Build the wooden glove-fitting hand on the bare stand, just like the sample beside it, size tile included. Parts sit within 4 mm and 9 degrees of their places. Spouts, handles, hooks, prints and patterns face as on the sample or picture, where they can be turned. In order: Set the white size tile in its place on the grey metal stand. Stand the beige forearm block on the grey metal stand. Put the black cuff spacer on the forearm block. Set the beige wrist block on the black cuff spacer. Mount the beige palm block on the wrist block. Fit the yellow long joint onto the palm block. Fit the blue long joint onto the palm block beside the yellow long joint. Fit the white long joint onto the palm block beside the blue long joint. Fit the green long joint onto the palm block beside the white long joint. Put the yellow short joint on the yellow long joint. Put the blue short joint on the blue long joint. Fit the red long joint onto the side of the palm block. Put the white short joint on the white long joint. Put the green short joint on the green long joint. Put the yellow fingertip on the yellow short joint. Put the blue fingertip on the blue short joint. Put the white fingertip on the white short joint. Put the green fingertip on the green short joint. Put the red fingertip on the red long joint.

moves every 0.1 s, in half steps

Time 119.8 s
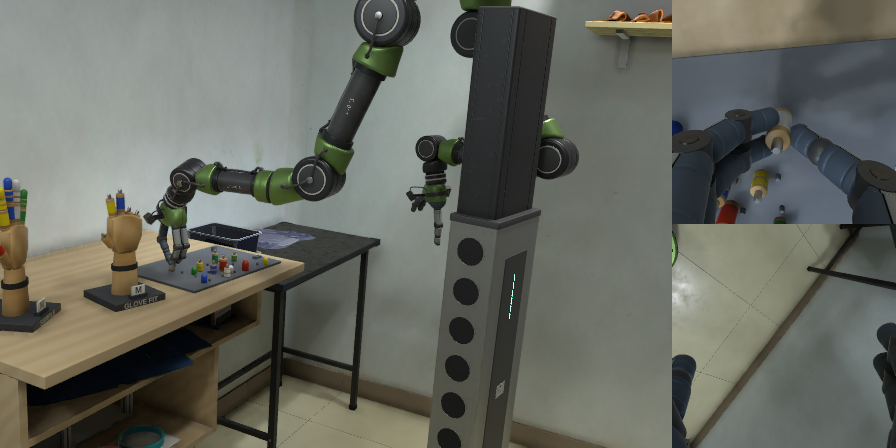C513 R576608735496587549466452581126t500425646i512574647m488574647e642547671 L402626672500600500425500566007t500511645i512488646m488487647e496562630

L492390466496488502500m500512495
L488378451494484502500
L482372438494480502500
L479372429493478503500
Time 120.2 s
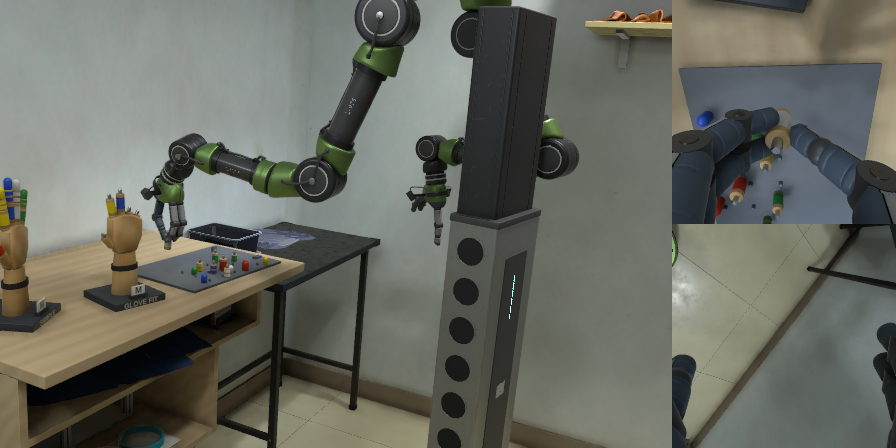C513 R576608735496587549466452581126t500425646i512574647m488574647e642547671 L400612667499600498421500562007t500511645i512488646m488487647e496563629

L475376421493476503500
L476378417493476503500
L474382413493476503500
L473384410493478503500
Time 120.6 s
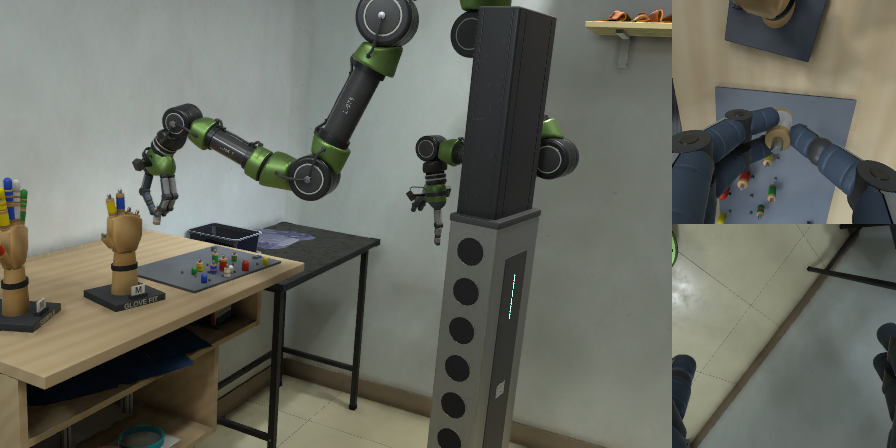C513 R576608735496587549466452581126t500425646i512574647m488574647e642547671 L396593655497600495414500552007t500511645i512488646m488487647e492561627

L472388408493478503500
L471394406493478503500
L472414408494480502500
L473440416496486502500
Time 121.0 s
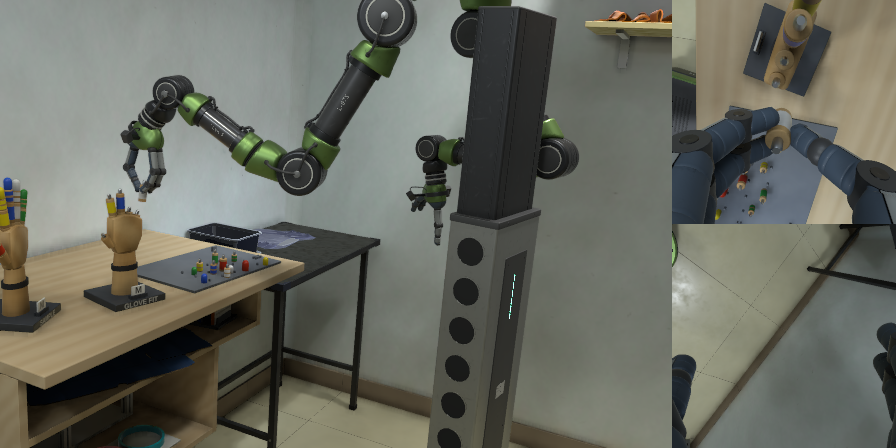C513 R576608735496587549466452581126t500425646i512574647m488574647e642547671 L391575639496599491408500540007t500511645i512488646m488487647e485558625

L480476437496490502500
L487506458
L493516479
hold
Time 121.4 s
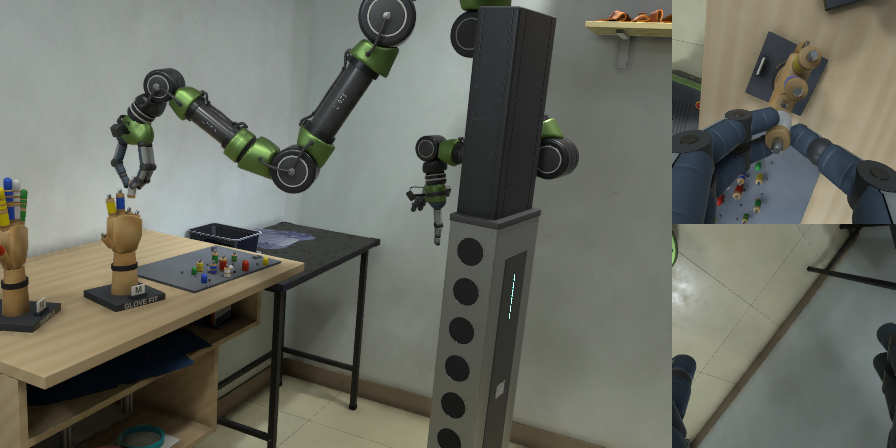C513 R576608735496587549466452581126t500425646i512574647m488574647e642547671 L388573631496599489407500536007t500511645i512488646m488487647e482557623

hold
hold
hold
L501506497502500499500
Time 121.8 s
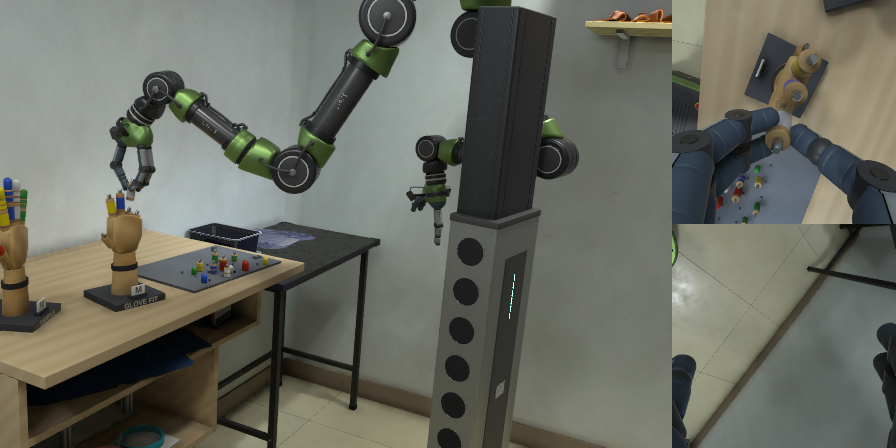C513 R576608735496587549466452581126t500425646i512574647m488574647e642547671 L387574631496599489407500536007t500511645i512488646m488487647e483557623

L499514498501500497500
L498520496
L499520498
L499516498
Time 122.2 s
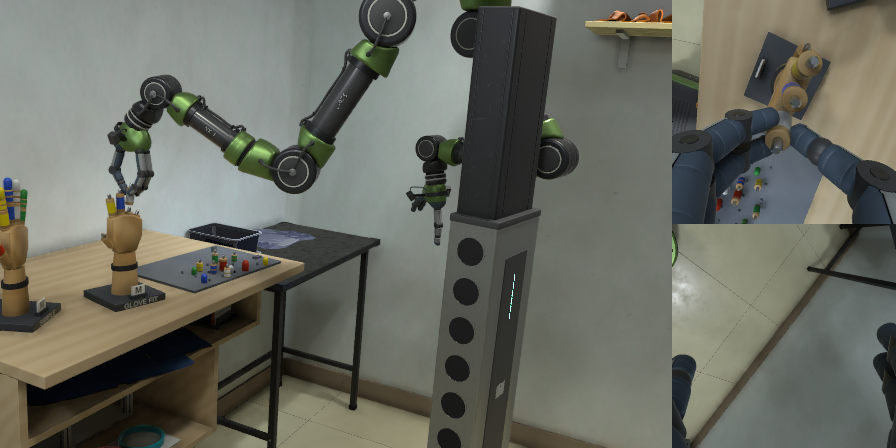C513 R576608735496587549466452581126t500425646i512574647m488574647e642547671 L387576631497599489407501536007t500511645i512488646m488487647e483557623

L502514499
L502512499
L504512498t500489495i500510496
hold
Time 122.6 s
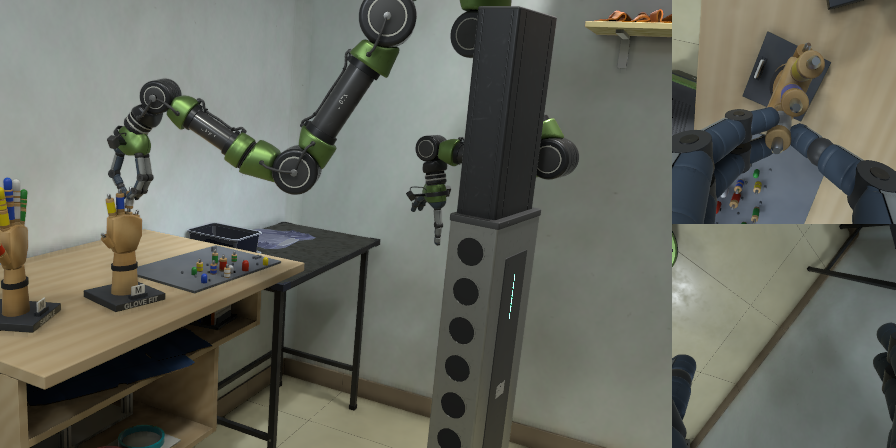C513 R576608735496587549466452581126t500425646i512574647m488574647e642547671 L387579630497599489407501536007t500511645i512488646m488487647e483558622

hold
hold
L502506499
L501512497
L501520497
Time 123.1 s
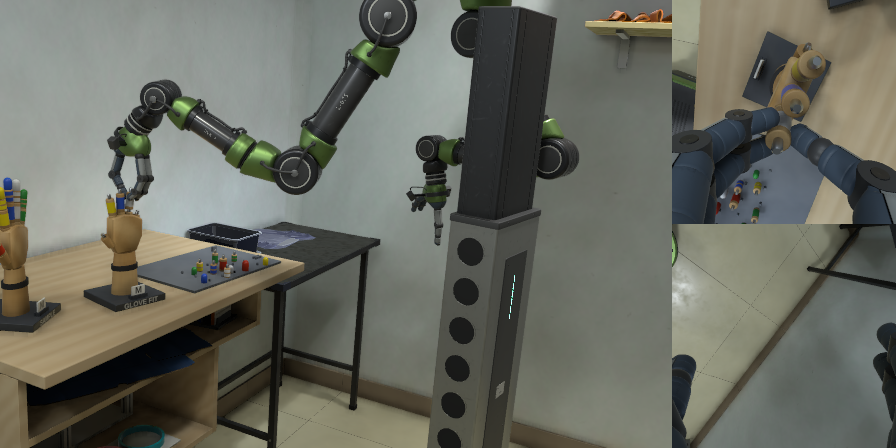C513 R576608735496587549466452581126t500425646i512574647m488574647e642547671 L387579630497599489407501536007t500511645i512488646m488487646e483558622

L502524495
L503522497
hold
L501514497
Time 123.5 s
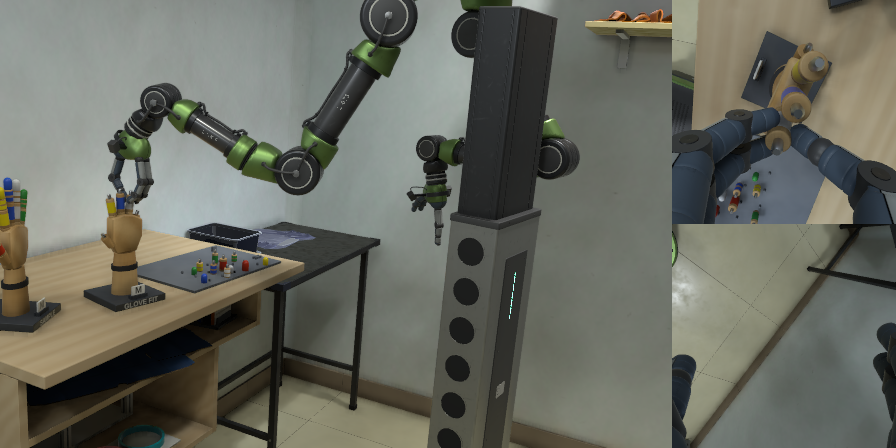C513 R576608735496587549466452581126t500425646i512574647m488574647e642547671 L387581630497599489407501536006t500511644i512489646m488488646e484558622

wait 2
L501510497t500492497i500507498m500509497
L501508497t500497499i500502499m500503499
L502504499t500501500i500499500m500499500
L502498499t500502500i500498500m500498500
L503484501t500503500i500497500m500497500
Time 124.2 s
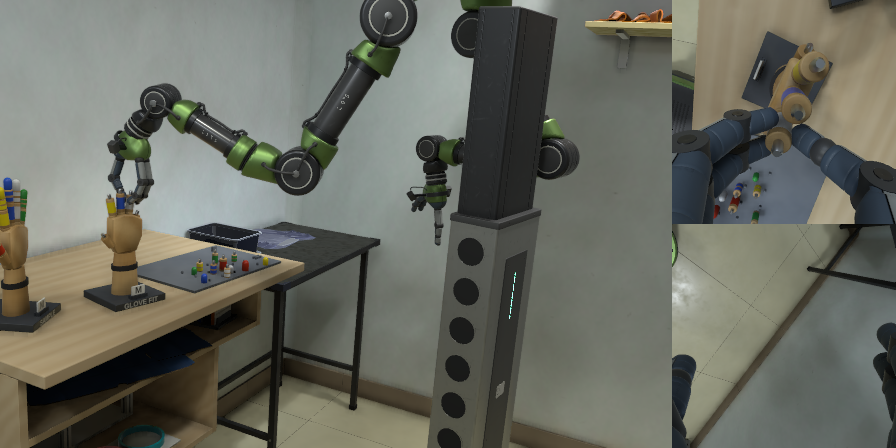C513 R576608735496587549466452581126t500425646i512574647m488574647e642547671 L387581630497599489407501536010t500513645i512487646m488486646e484558622

L506468504t500504500i500496500m500496500
L515454520500502500500t500513501i500487501m500487500
L527452538502504499500t500514501i500487501m500487500
L541468567502510499500m500491500
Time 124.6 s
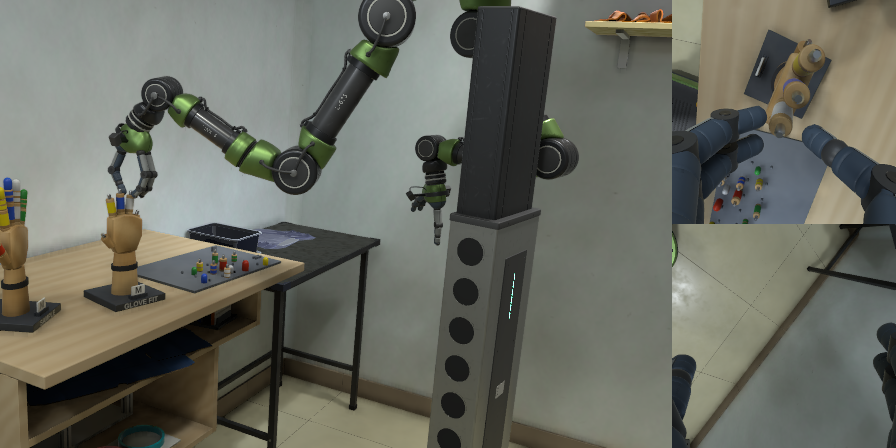C513 R576608735496587549466452581126t500425646i512574647m488574647e642547671 L388576632497599490407501537031t500525645i512477647m488476646e483558623

L552494593504516498500i500495500m500496500
L561520609504522498500
L565540618506524498500
L565552618506526498500
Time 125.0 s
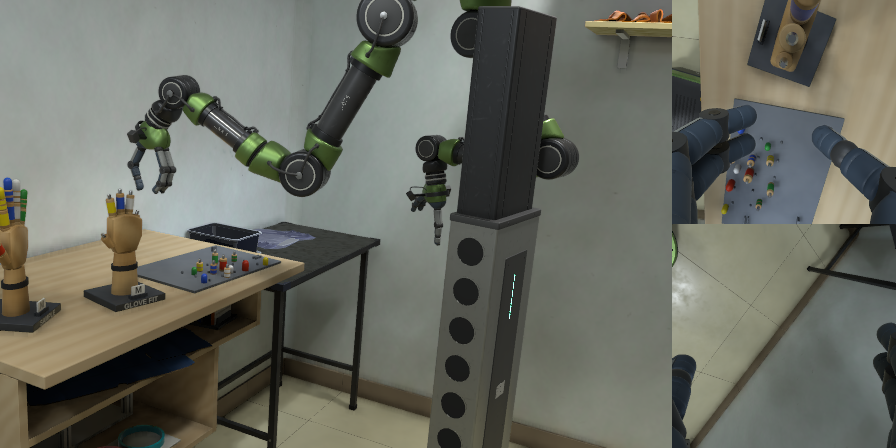C513 R576608735496587549466452581126t500425646i512574647m488574647e642547671 L395576645497600491410501544040t500529646i512472647m488472646e489560627

L565560618505526496500
L563566614506526498500
L563570614506526498500
L563572612506526498500
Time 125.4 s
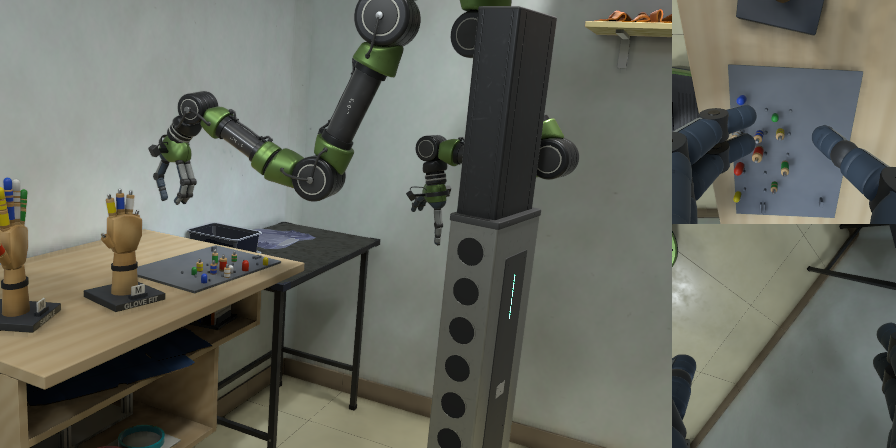C513 R576608735496587549466452581126t500425646i512574647m488574647e642547671 L404585663498600494417502556040t500529646i512472647m488472646e496563630

L560574611506528498500
L559576610506528498500
L559580608506528498500
L560584605506526498500
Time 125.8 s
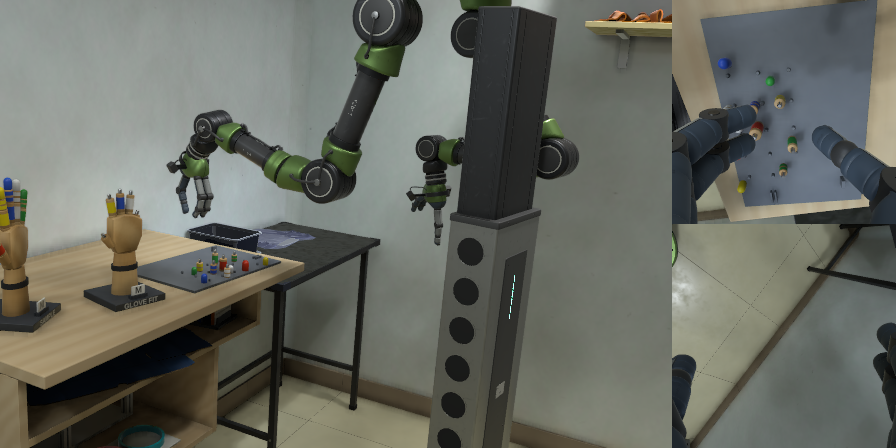C513 R576608735496587549466452581126t500425646i512574647m488574647e642547671 L413597680498600496426501567041t500529646i512472647m488472646e501564632

L556586602506526498500
L553590595506524498500
L546592583506520498500
L534584560504514498500
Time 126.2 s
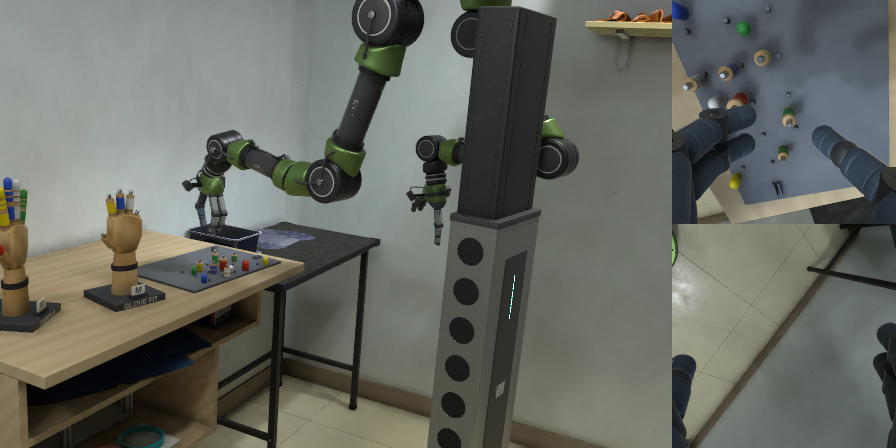C513 R576608735496587549466452581126t500425646i512574647m488574647e642547671 L422612697500600499437501577041t500529646i512472647m488472646e504564635

L522570536
L511544517
hold
L503508501
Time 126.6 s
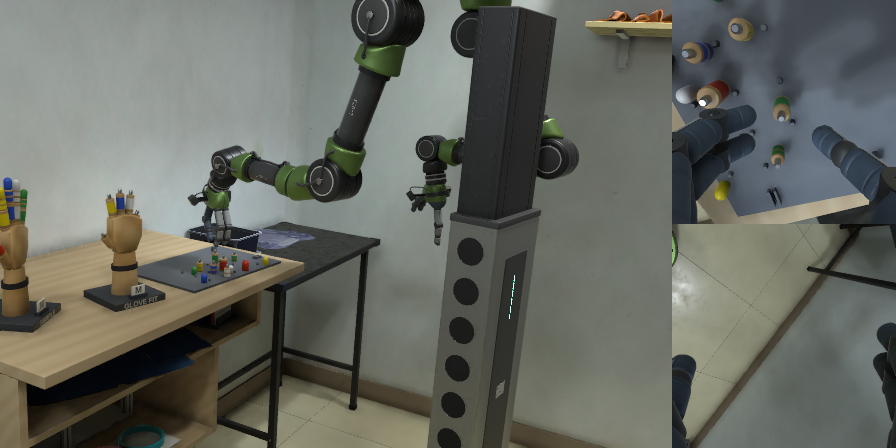C513 R576608735496587549466452581126t500425646i512574647m488574647e642547671 L425621702500600500439500580041t500529646i512472647m488472646e504564636

hold
hold
hold
L501510497t500496500i500504500m500504500
L501522497t500495500i500505500m500505500
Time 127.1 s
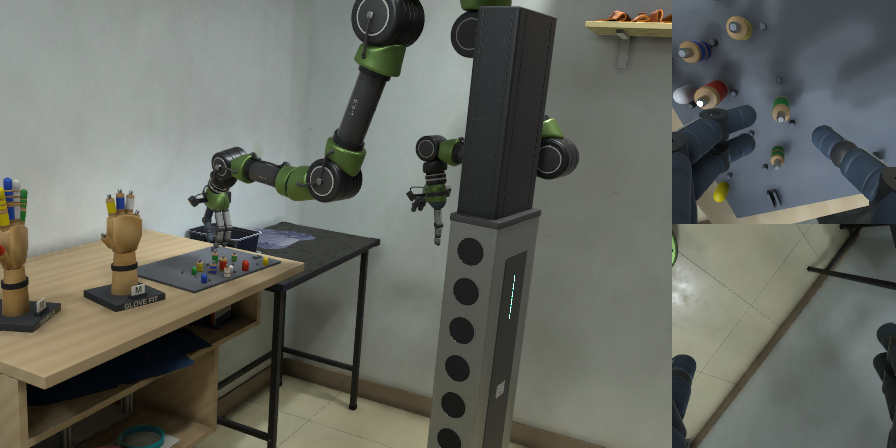C513 R576608735496587549466452581126t500425646i512574647m488574647e642547671 L425622702500600500439500580040t500529646i512472647m488472646e504564636

L501536497t500495500i500505500m500505500
L502542499t500495500i500505500m500505500
L502542499t500495500i500505500m500505500
L502538499t500495500i500505500m500505500
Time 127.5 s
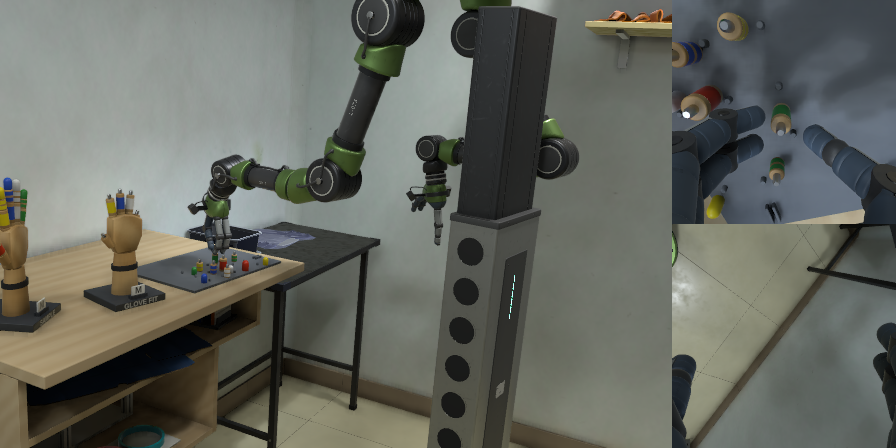C513 R576608735496587549466452581126t500425646i512574647m488574647e642547671 L425628702500600500439500579026t500522646i512479647m488479646e504564636

L502530499t500495500i500505500m500505500
L502520499t500495500i500505500m500505500
Lt500495500i500505500m500505500
Lt500495500i500505500m500505500
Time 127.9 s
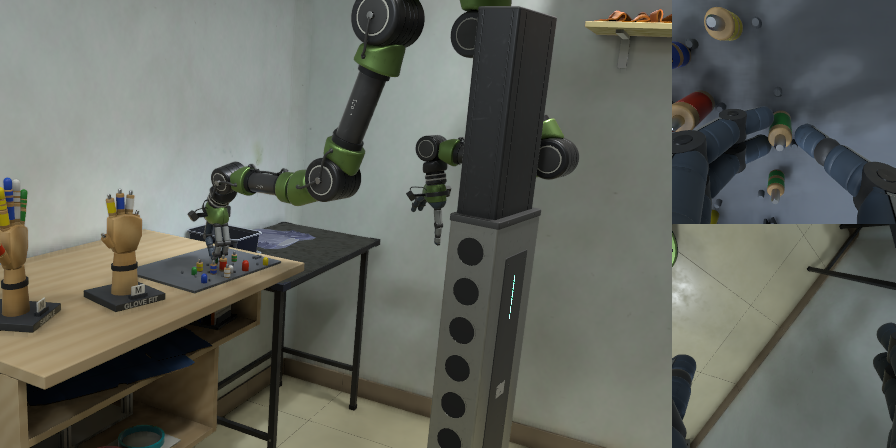C513 R576608735496587549466452581126t500425646i512574647m488574647e642547671 L425632702500600500439500580016t500517646i512484647m488484647e503564636

Lt500495500i500505500m500505500
Lt500495500i500505500m500505500
L501500497t500500499i500500499m500505500
L501498497t500496498i500503498m500502499
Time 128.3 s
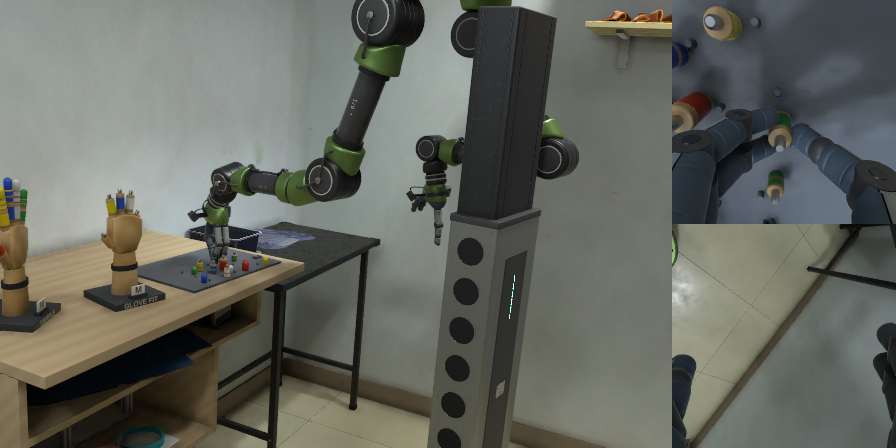C513 R576608735496587549466452581126t500425646i512574647m488574647e642547671 L425632702500600500439500580008t500513646i512487647m488489647e503564636

L501484497t500491496i500507497m500505497
L500464496t500487495i500510497m500507497
L495434487501498502500t500490496i500508497m500506497
L488410471497494503500
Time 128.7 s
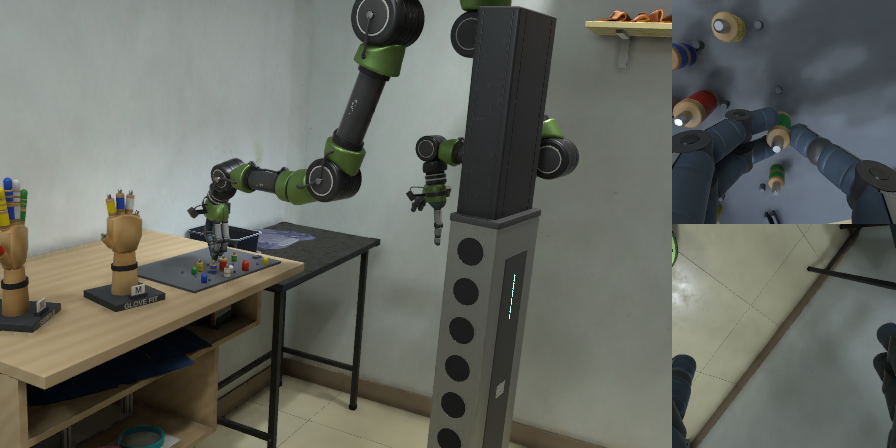C513 R576608735496587549466452581126t500425646i512574647m488574647e642547671 L425629702500600500439500579006t500511645i512488647m488489646e504564636

L478394448494486507500m500507497
L470386428491480508500i500508497
L463388412489476511500t500490496i500509497m500508497
L456392401489476511500t500489495i500511496m500509496
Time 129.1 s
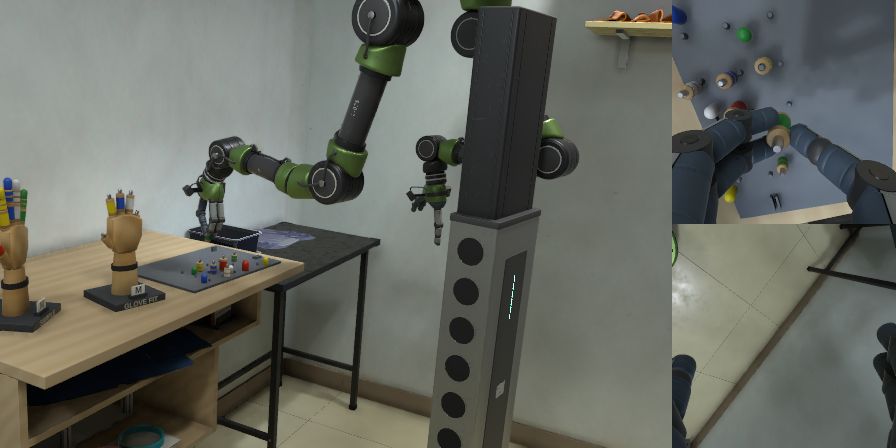C513 R576608735496587549466452581126t500425646i512574647m488574647e642547671 L420612693496600496433500574006t500511645i512488646m488489646e505565633

L451398395489474511500t500488495
L450402391488474512500
L449404389488474512500
L448408387488474512500
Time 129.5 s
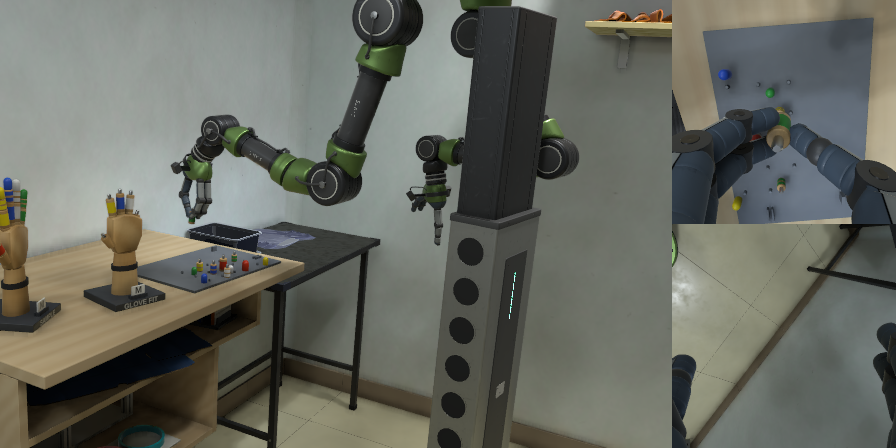C513 R576608735496587549466452581126t500425646i512574647m488574647e642547671 L412597677491599490424499564005t500511645i512488646m488489646e504565631

L447410385488474512500
L447414384488474512500
L445418380488474512500
L444424378488474512500
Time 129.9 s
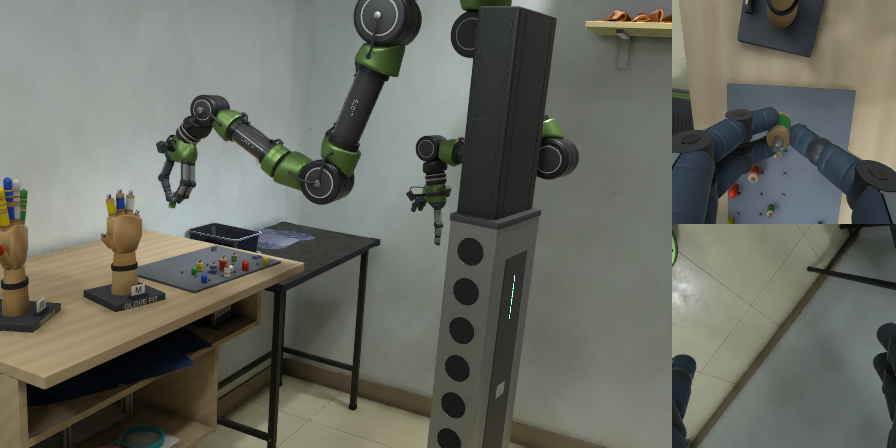C513 R576608735496587549466452581126t500425646i512574647m488574647e642547671 L404583659486598483416498553005t500511645i512488646m488489646e499564629

L442438379487476510500
L445458386489480509500
L455486408
L468510435
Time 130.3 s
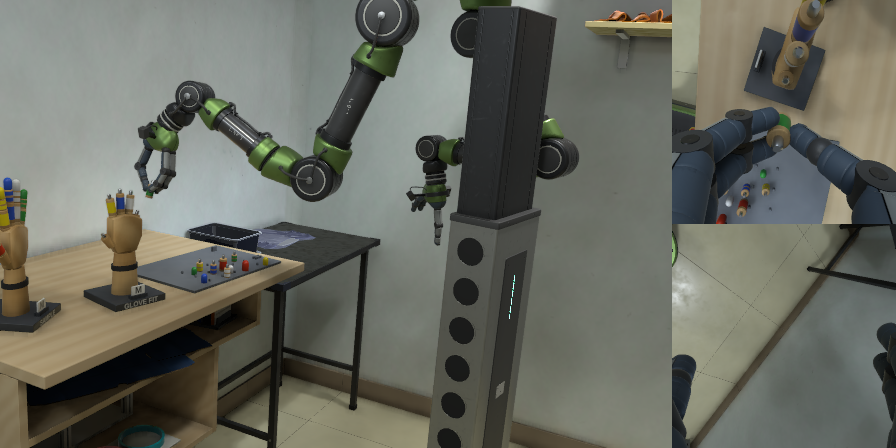C513 R576608735496587549466452581126t500425646i512574647m488574647e642547671 L395576641484596476410496544005t500511645i512488646m488489646e494562627

L483516464
L493512483
hold
hold
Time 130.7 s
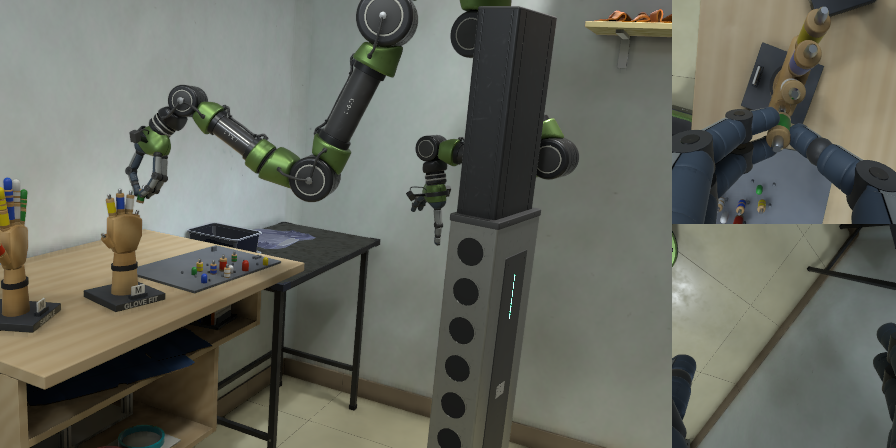C513 R576608735496587549466452581126t500425646i512574647m488574647e642547671 L392578637484595475410496543005t500511645i512488646m488489646e493562626

hold
L501508497499500503500
L500516496500500504500
L498520494
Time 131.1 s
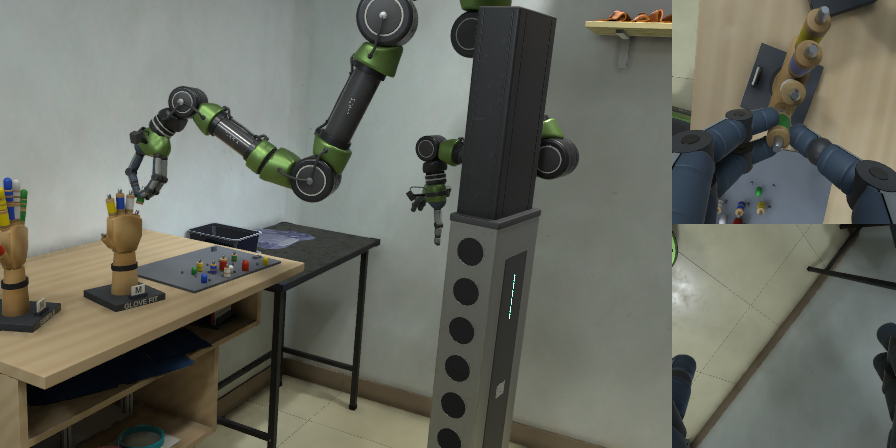C513 R576608735496587549466452581126t500425646i512574647m488574647e642547671 L392579637483595475410496543005t500511645i512488646m488489646e494562626

L498518494500500504500
L498516496
L500514496
L500512496
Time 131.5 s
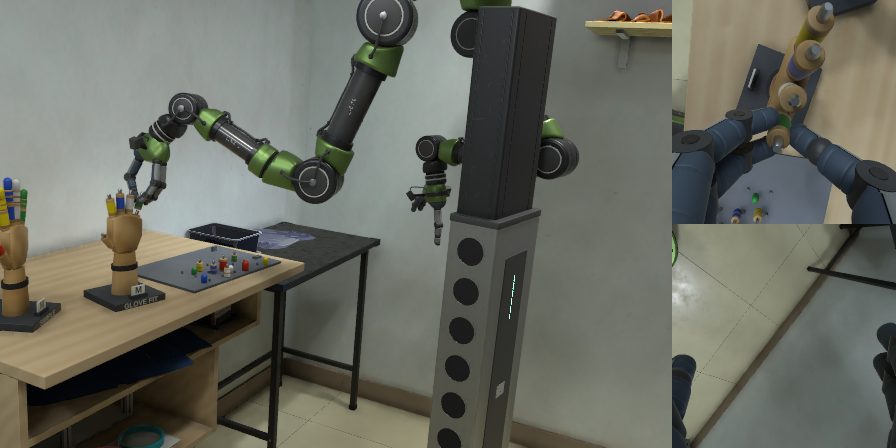C513 R576608735496587549466452581126t500425646i512574647m488574647e642547671 L391582636482595474410494543005t500511645i512488646m488489646e495563625

L500510496
hold
L501504497
hold
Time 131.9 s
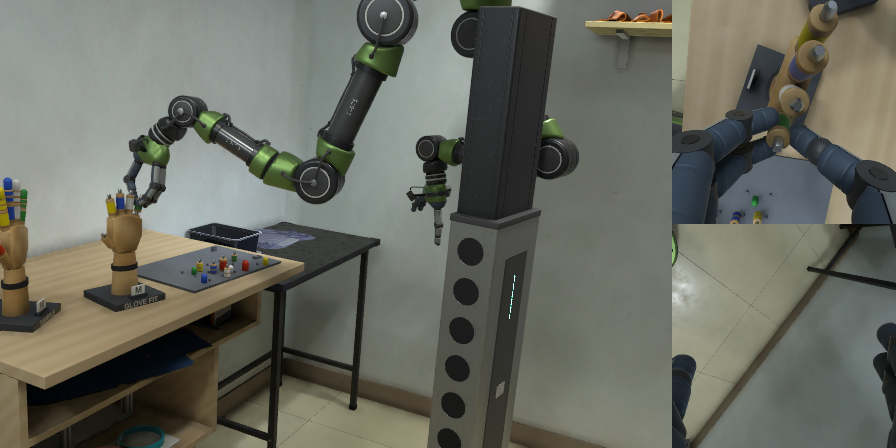C513 R576608735496587549466452581126t500425646i512574647m488574647e642547671 L391583636481595474410494543005t500511645i512488646m488489646e496563625

hold
hold
L500504500
L499510498
L498516496
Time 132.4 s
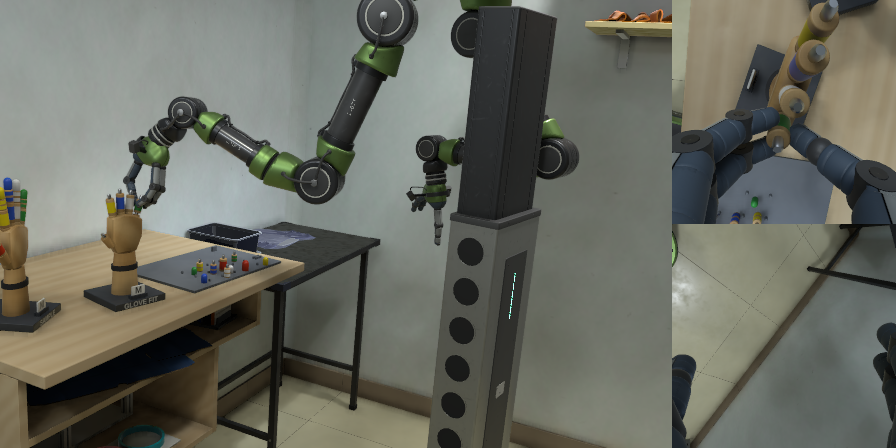C513 R576608735496587549466452581126t500425646i512574647m488574647e642547671 L391584636481595474410494543005t500511645i512488646m488489646e496563625

L499522492
L500518494
hold
L500514496
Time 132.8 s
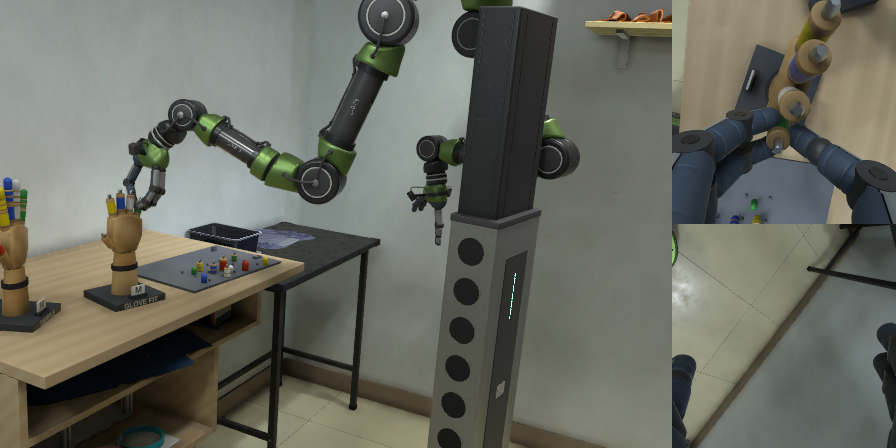C513 R576608735496587549466452581126t500425646i512574647m488574647e642547671 L391585635481595474410493543005t500511645i512489646m488489645e496563625

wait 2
L500510496t500492497i500508497m500507498
L501508497t500497499i500503499m500502499
L501504497t500501500i500499500m500499500
L502498499t500502500i500498500m500498500
L503484503t500503500i500497500m500497500
